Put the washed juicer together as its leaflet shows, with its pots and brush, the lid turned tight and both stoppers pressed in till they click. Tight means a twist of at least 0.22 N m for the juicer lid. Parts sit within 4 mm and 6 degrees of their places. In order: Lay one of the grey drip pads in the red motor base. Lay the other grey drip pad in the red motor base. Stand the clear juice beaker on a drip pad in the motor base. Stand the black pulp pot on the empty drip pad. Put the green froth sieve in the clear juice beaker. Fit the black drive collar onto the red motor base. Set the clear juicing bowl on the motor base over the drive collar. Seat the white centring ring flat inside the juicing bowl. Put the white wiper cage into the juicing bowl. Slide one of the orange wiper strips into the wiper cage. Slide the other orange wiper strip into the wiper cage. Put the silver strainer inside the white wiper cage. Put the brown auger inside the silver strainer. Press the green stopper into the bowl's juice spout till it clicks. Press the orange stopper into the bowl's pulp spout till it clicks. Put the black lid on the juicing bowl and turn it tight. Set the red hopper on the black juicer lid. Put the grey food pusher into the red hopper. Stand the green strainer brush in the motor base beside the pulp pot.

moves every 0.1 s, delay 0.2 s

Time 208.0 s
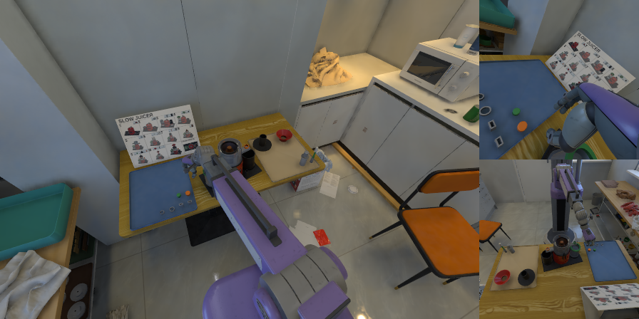C548 R435699400491599493430499571038t515521622i524574623m506574623r492531578l482532570e473646365 E480549

R469540481499503501500
R478532486499502501500
R487524491
R495514496
R499509498
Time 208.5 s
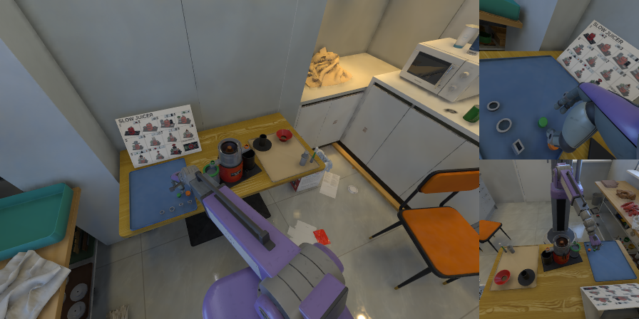C548 R421718392490599491433500574038t515521622i524574623m506574623r492531578l482532570e462661360 E480549

hold
hold
hold
hold
hold
hold
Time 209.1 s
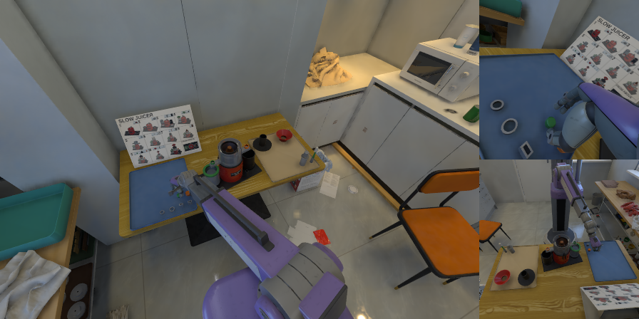C548 R420721391490599491433500574038t515521622i524574623m506574623r492531578l482532570e461663359 E480549

R500508501
R500517502
R500519501
R501512500
R501505500
R502502500
hold
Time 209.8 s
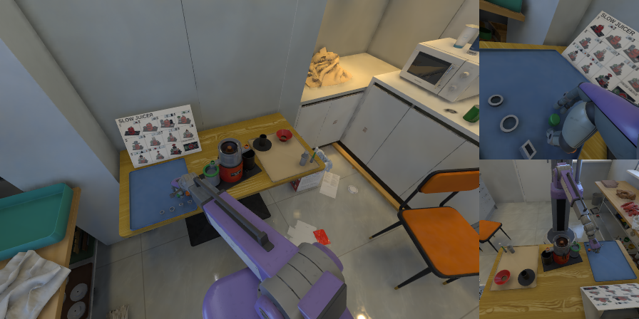C548 R420728391490599490433500574038t515521622i524574623m506574623r492531578l482532570e461668360 E480549

hold
hold
Rt500504500i500493500m500497500
Rt500507500i500490500m500493500
Rt500510500m500490500
Rt500511500i500492499m500489500
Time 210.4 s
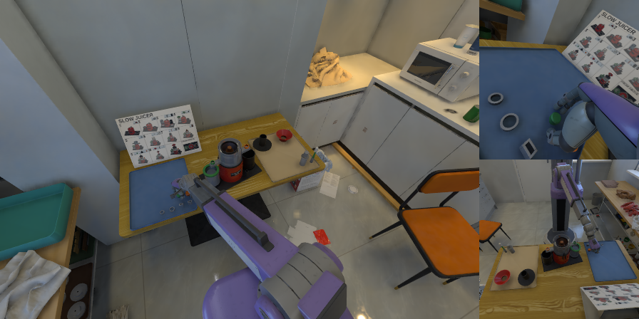C548 R420728392490599491433500574031t515524622i524568623m506571623r492531578l482532570e461669360 E480549

Rt500503499m500499499
Rt501508497i499491498m500497498r500499497l501500498
Rt502516494i498488497m500494497r500499496l501499496
Rt503519493i498488497m500492497r500499496l502499496
Rt503519493i498487497r500499496l502499496
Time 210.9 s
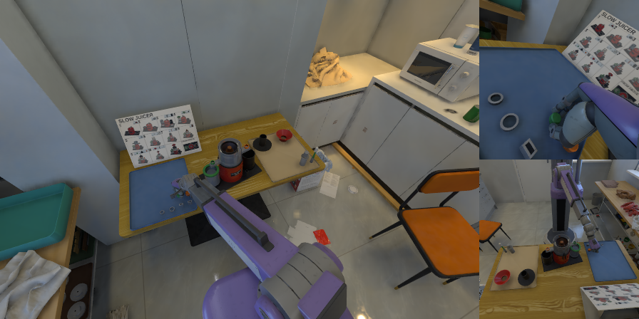C548 R420728392490599491433500574015t514532621i524562623m506562621r492531576l482532568e461669360 E480549

Ri497486496m499494498r500499496l502500496
Rt504519493r500499496l501499496
Rr500499496l501499496
Rr500499496l500499496
R501497500500502501500
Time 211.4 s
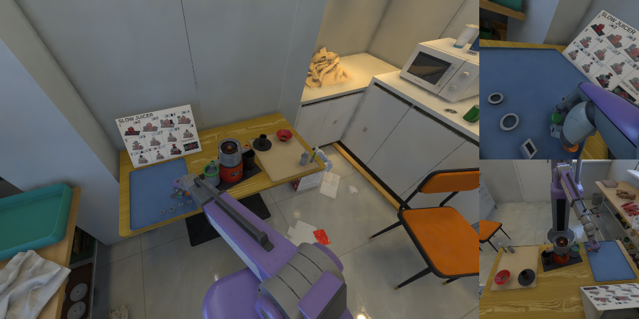C548 R420728392490599491433500574014t513532621i524561623m506560621r492529571l484530561e461669360 E480549

R505487502501507501500t505519492r500499496
R510476504501514500500
R515469506500521500500r500500496l500501499
R517469507500525501500
R518470508500528501500
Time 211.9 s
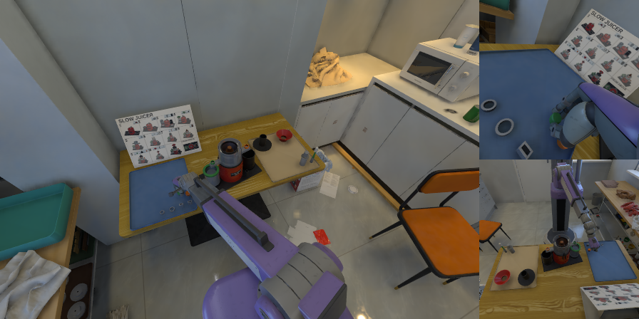C548 R423721393488599493446500584013t514532621i524561623m506560621r492528567l483530558e462663357 E480549

R518470508501528500500
R518470508501529500500t505519493r500501497l501500500
R519470508501529500500
R519471508500529500500
R518472509500528500500
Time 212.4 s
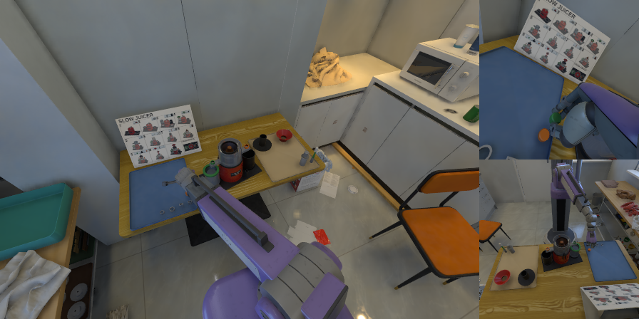C548 R431707397485599500489499599013t515532621i524561623m506560621r492529564l483531556e461651352 E480549

R518474509500528500500
R518475508501529500500
R518476508501529500500
R518477508500529499500
R518479509500528499500
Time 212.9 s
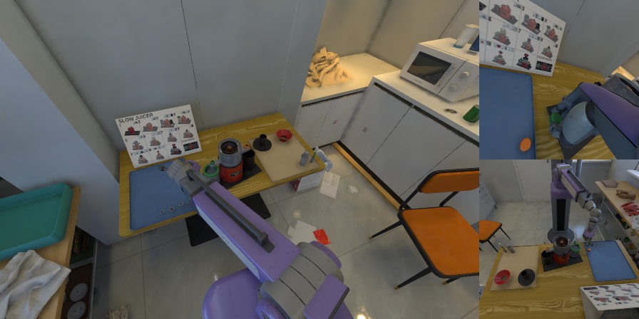C548 R440695401485599507536499593013t515532621i524561623m506560621r492529564l483531556e457641352 E480549

R518480509500529500500
R518481508500529500500
R518483508500529500500
R518484509500528499500
R518486509500528499500
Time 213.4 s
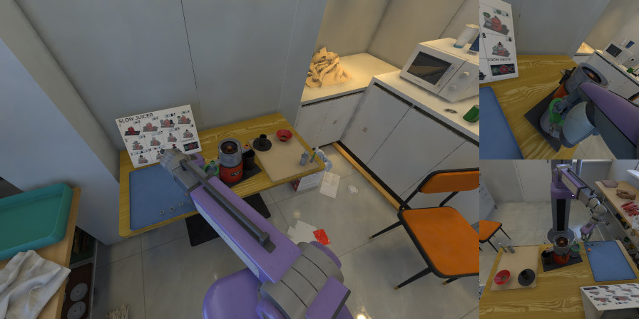C548 R448685406489599513575499566013t515532621i524561623m506560621r492529564l483531556e452634359 E480549

R518487509500529499500
R518488509500529500500
R518489509500529500500
R518489509500529500500
R517489508500528499500
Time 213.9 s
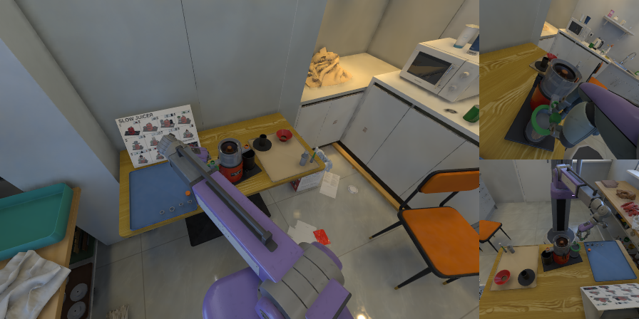C548 R457680410497598517597499525013t515532621i524561623m506560621r492529564l483531556e449629372 E480549

R517489509500528499500
R518492509500528500500
R516496508500526500500t503519493l500500501
R513505506500519500500
R507513503500511500500
